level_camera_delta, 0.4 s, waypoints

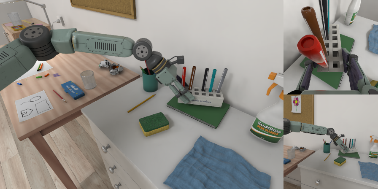R 161 394 518, 69 70 -16, -23 0 -97, 59. Camera 461, -3 61 80, 100 5 0

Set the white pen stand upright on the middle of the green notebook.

R500520500500500499491
